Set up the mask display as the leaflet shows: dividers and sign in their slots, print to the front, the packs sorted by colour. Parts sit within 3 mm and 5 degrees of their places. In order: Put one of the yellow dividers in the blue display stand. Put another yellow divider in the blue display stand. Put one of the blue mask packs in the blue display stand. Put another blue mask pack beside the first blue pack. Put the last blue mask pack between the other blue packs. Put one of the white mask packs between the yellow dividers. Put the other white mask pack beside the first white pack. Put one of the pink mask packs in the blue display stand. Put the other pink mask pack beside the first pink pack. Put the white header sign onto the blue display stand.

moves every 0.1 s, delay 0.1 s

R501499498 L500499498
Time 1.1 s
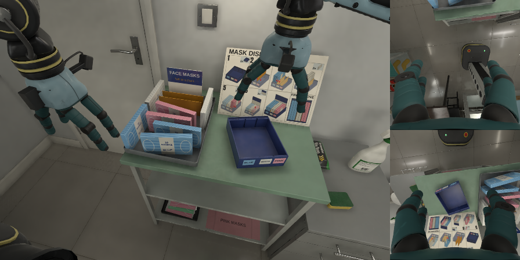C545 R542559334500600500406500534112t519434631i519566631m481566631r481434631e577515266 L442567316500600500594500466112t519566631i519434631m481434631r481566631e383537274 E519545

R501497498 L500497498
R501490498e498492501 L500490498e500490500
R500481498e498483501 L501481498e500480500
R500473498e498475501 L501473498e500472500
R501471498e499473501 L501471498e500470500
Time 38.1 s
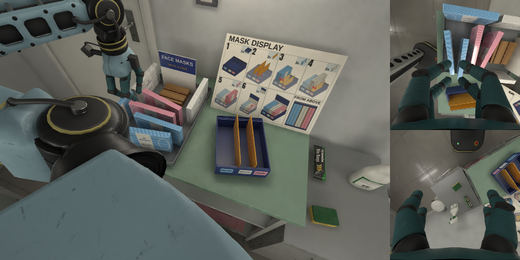C554 R602555257500600500438500579112t519434631i519566631m481566631r481434631e599511181 L454590346498600501524499597012t519514631i519486631m481486631r481514631e401533290 E551554

hold
hold
hold
hold
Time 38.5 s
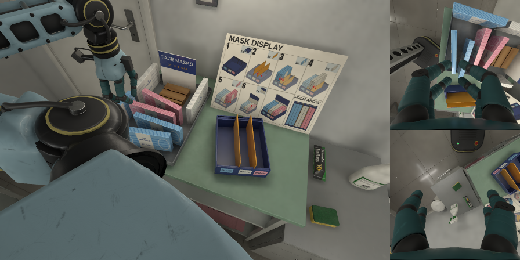C554 R602555257500600500438500579112t519434631i519566631m481566631r481434631e598511181 L452590344500600500518500598012t519514631i519486631m481486631r481514631e400534287 E551554

hold
hold
hold
L500500498
L500500497
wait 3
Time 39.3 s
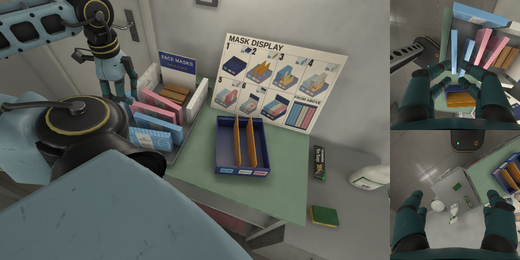C554 R602555257500600500438500579112t519434631i519566631m481566631r481434631e598511181 L452590343500600500518500598012t519514631i519486631m481486631r481514631e400534287 E551554

L499502499t500501500i500498499m500499500r500501500
L499519499t500508500i500492499m500492500r500508500
L499538499i500492500
L499556499t500506500
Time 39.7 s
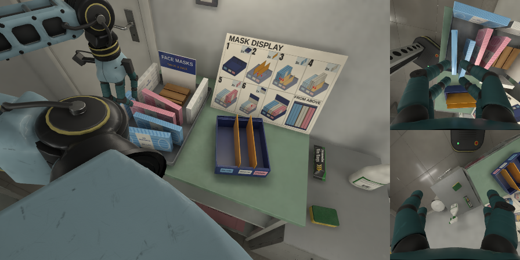C554 R602555257500600500438500579112t519434631i519566631m481566631r481434631e598511181 L452595343500600500518500598023t519520631i519481631m481481631r481519631e400534287 E551554

L499565499m500497500e502503514
L499565498e502506517
L499559498e502507518
L499540497
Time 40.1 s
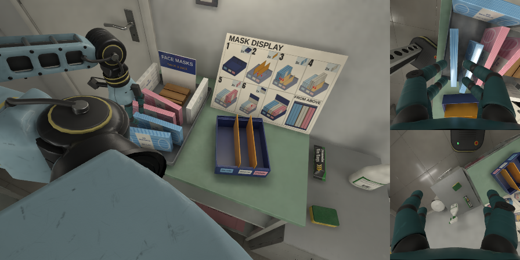C554 R602555257500600500438500579112t519434631i519566631m481566631r481434631e598511181 L452615344500600499518501598028t519522631i519478631m481478631r481522631e401535292 E551554

L499522497
hold
hold
hold
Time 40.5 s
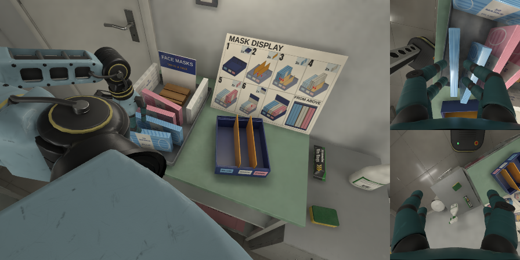C554 R602555256500600500438500579112t519434631i519566631m481566631r481434631e598511181 L452621343500600500518500598028t519522631i519478631m481478631r481522631e401535294 E551554

hold
hold
hold
L500499500
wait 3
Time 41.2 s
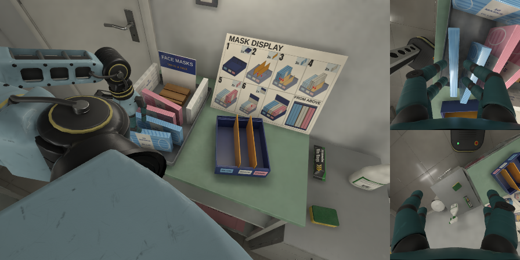C554 R602555256500600500438500579112t519434631i519566631m481566631r481434631e598511181 L452621343500600500518500598028t519522631i519478631m481478631r481522631e401536294 E551554

L500509498
L500519497500500501500
L500528497
L500530497
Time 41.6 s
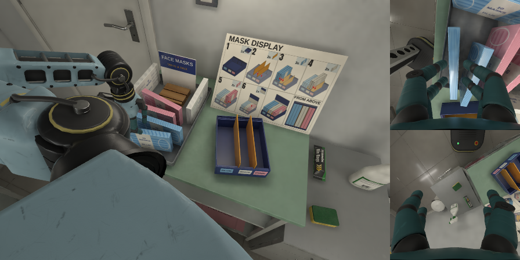C554 R602555257500600500438500579112t519434631i519566631m481566631r481434631e598511181 L452624343500600500518500598028t519522631i519478631m481478631r481522631e402536296 E551554

L500523498500500500500
hold
hold
Lt500495500i500505500m500505500r500496500
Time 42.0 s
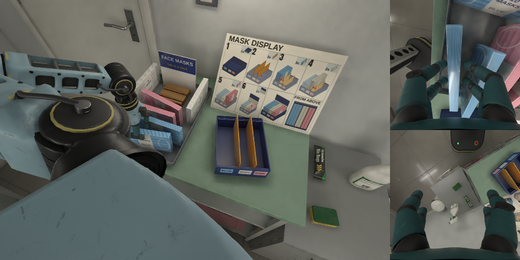C554 R602555256500600500438500579112t519434631i519566631m481566631r481434631e598511180 L452631343499600500518500598028t519522631i519478631m481478631r481522631e403537300 E551554

hold
Lt500495500i500506500m500505500r500496500
Lt500495500i500506500m500505500r500496500
Lt500499500i500501500m500503500r500496500
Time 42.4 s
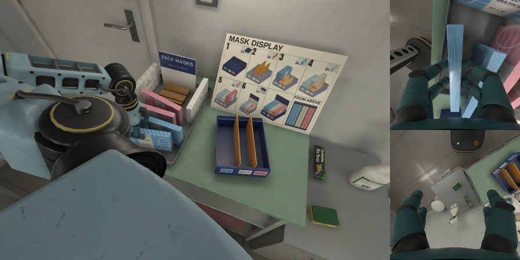C554 R602555256500600500438500579112t519434631i519566631m481566631r481434631e598511181 L452632343499600500518500598019t519518631i519482632m481482631r481519631e403537300 E551554

Lt500497499i500504498m500504499r500498499
Lt500494497i500511496m500510496r500492497
Lt500489496i500517493m500516494r500486495
Lt500489496i500518493m500517493r500484494
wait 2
L500479498e496500487
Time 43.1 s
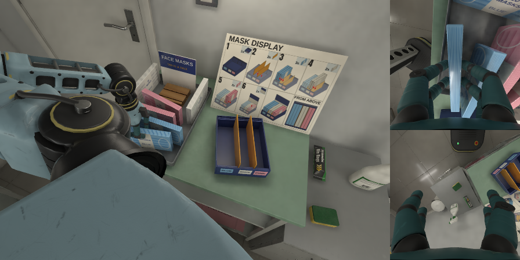C554 R602555256500600500438500579112t519434631i519566631m481566631r481434631e598511181 L452632343499600500518500598017t519516631i519484631m481484631r481517631e403537300 E551554

L500459499
L500440499
L502433498500501500500
L510438498500507500500e498497487
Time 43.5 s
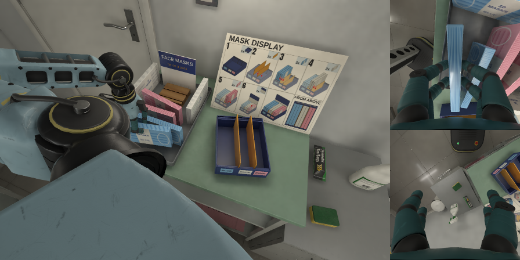C554 R602555256500600500438500579112t519434631i519566631m481566631r481434631e598511180 L452622343500600500518500598017t519516631i519484631m481484631r481517631e401535295 E551554

L520449498499514500500
L530463499499520500500
L537475500499523500500
L541485500500525500500
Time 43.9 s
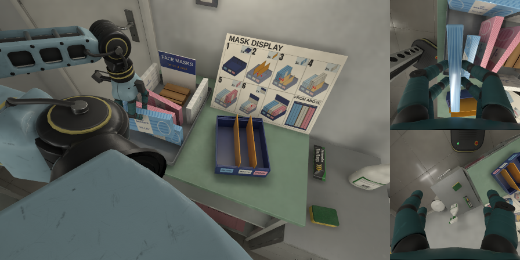C554 R602555257500600500438500579112t519434631i519566631m481566631r481434631e598511181 L459603343499600500532500595017t519516631i519484631m481484631r481517631e402535296 E551554

L544491500500526500500
L545495499500526499500
L546498499500526499500
L546501499500526499500
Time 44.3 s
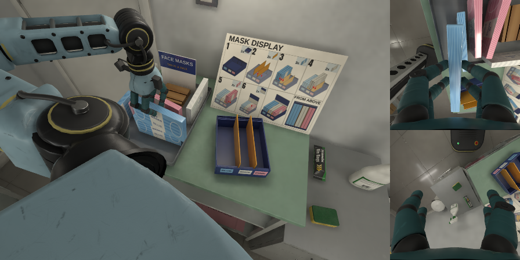C554 R602555256500600500438500579112t519434631i519566631m481566631r481434631e598511181 L471601343499600500554501584017t519516631i519484631m481484631r481517631e405536306 E551554

L546502500500526499500
L545503499500526499500
L545504499500525499500
L545504499500525499500
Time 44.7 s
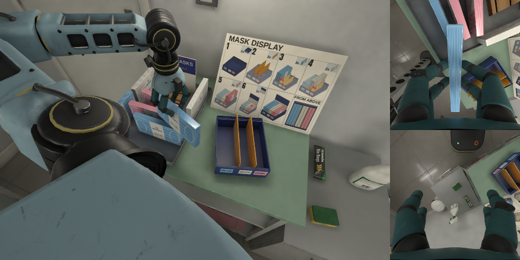C554 R601555256500600500438500579112t519434631i519566631m481566631r481434631e598511180 L485601343499600500576501565017t519516631i519484631m481484631r481517631e413540320 E551554

L546505499500525500500
L546505499500526500500
L546507499500526499500
L545508499501526499500
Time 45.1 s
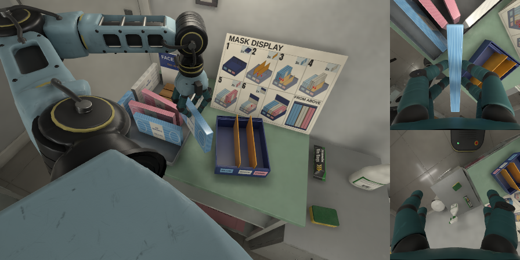C554 R601555256500600500438500579112t519434631i519566631m481566631r481434631e598511180 L500603343499600499591501541017t519516631i519484631m481484631r481517631e425545332 E551554

L544510499501526499500
L543512499501526499500
L541516499500525499500e540515517
L536523499500521499500e536513513
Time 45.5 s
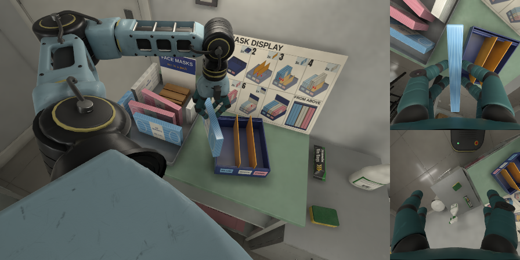C554 R601555256500600500438500579112t519434631i519566631m481566631r481434631e598511180 L514606344499600500599501514017t519516631i519484631m481484631r481517631e438550340 E551554

L529528499500517499500
L518523499
L508514499501505499500
L502505499501502499500
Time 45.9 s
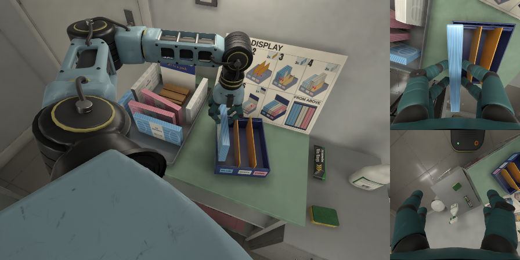C554 R601555256500600500438500579112t519434631i519566631m481566631r481434631e598511180 L524614343499600499600501493017t519516631i519484631m481484631r481517631e448555344 E551554

hold
hold
hold
L499507499
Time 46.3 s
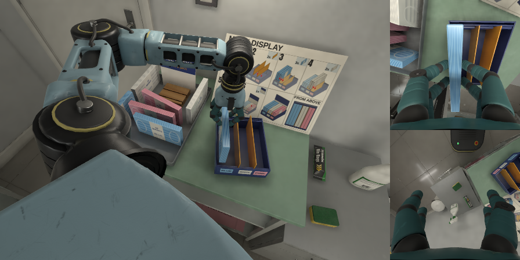C554 R601555256500600500438500579112t519434631i519566631m481566631r481434631e598511180 L525615343500600500600500491017t519516631i519484631m481484631r481517631e448555344 E551554

L498516499500501499500
L497527498
L496534499
L497534499
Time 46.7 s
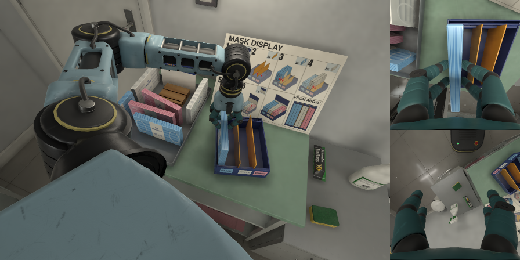C554 R601555256500600500438500579112t519434631i519566631m481566631r481434631e598511180 L524621343500600500600500491017t519516631i519484631m481484631r481517631e448556344 E551554

L497530499
L498520498
hold
hold
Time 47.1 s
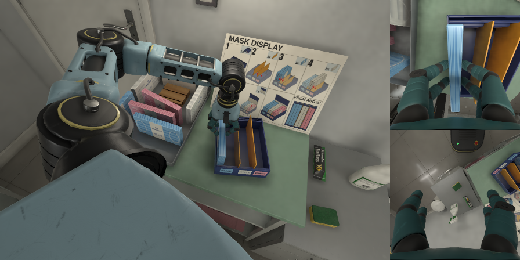C554 R601555256500600500438500579112t519434631i519566631m481566631r481434631e598511180 L524630343500600500600500490017t519516631i519484631m481484631r481517631e449559343 E551554

L499500499
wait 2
Lt500495498i500509497m500508497r500492497
Lt500499500i500499500m500499500r500501500
Lt500502500i500498500m500498500r500502500
Lt500504500i500496500m500496500r500504500
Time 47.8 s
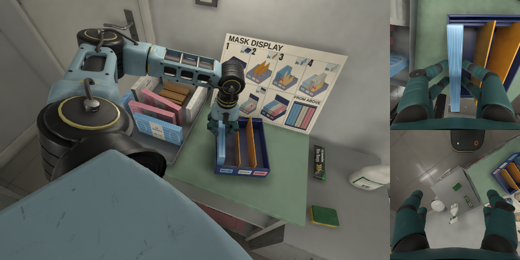C554 R601555256500600500438500579112t519434631i519566631m481566631r481434631e598511180 L524631343501600500600499490019t519517631i519482631m481483631r481518631e448559343 E551554

Lt500504500i500497500
hold
Li500498500m500498500
Lm500498500
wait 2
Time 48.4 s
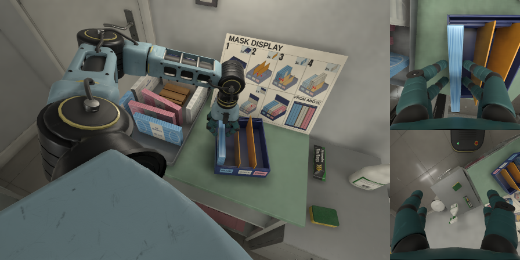C554 R601555256500600500438500579112t519434631i519566631m481566631r481434631e598511180 L524631343501600500600499490027t519521631i519478631m481478631r481521631e448559343 E551554

L498480499t500501500
L494463500500497500500
L486455501500491500500
L477460502500483501500
L468470504500478501500
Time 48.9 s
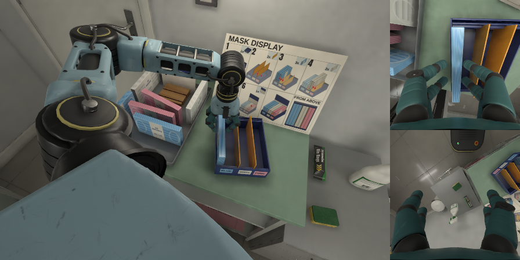C554 R601555256500600500438500579112t519434631i519566631m481566631r481434631e598511180 L522622344501600500600499493028t519522631i519478631m481478631r481522631e446556343 E551554

L461479506500475501500
L457486507500474500500
L455492507500473500500
L455495506500473500500
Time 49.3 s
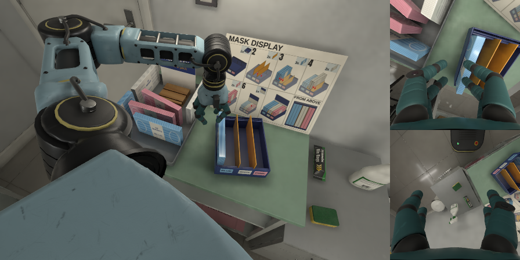C554 R601555256500600500438500579112t519434631i519566631m481566631r481434631e598511180 L511614346501600500598499519028t519522631i519478631m481478631r481522631e435550339 E551554

L455498506500474501500
L455500506499474501500
L455501506499474501500e471486474
L454502507500474501500e472487472
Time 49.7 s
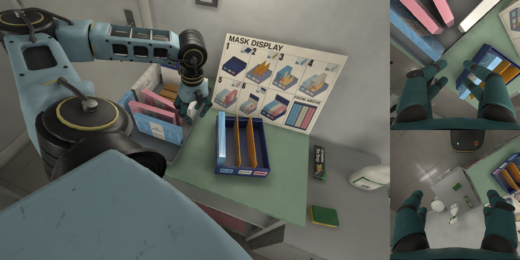C554 R601555256500600500438500579112t519434631i519566631m481566631r481434631e598511180 L497614348501600500589499546028t519522631i519478631m481478631r481522631e423544331 E551554

L454502506500474500500
L454503506500474500500
L455504506500474500500
L455505507500474501500
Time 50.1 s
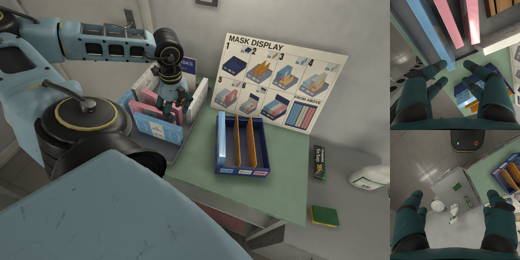C554 R601555256500600500438500579112t519434631i519566631m481566631r481434631e598511180 L481614351501600500569499572028t519522631i519478631m481478631r481522631e413538319 E551554

L456507507500474501500
L459512506500476501500
L464516505500479501500
L475513503500486501500e495498491
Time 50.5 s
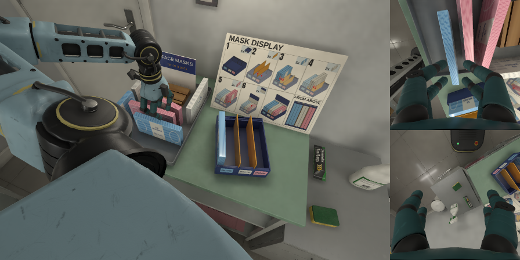C554 R601555256500600500438500579112t519434631i519566631m481566631r481434631e598511181 L469617354500600500550500587028t519522631i519478631m481478631r481522631e409535313 E551554

L486508501e496502495
Le498502498
hold
hold
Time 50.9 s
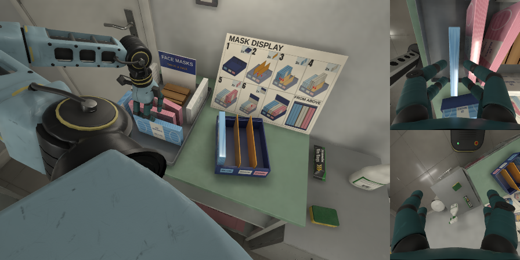C554 R602555256500600500438500579112t519434631i519566631m481566631r481434631e598511180 L463621355500600500539500592028t519522631i519478631m481478631r481522631e408535311 E551554

hold
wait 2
L500509498
L500519498
L499525498
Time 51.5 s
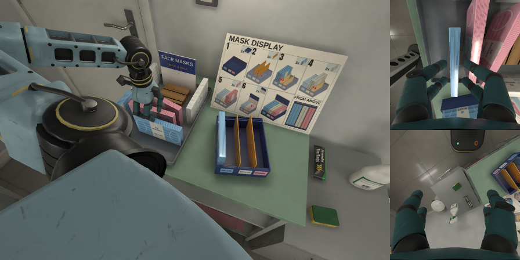C554 R601555256500600500438500579112t519434631i519566631m481566631r481434631e598511181 L463621355500600500539500592028t519522631i519478631m481478631r481522631e408535311 E551554

L499524499
L500517499
hold
hold
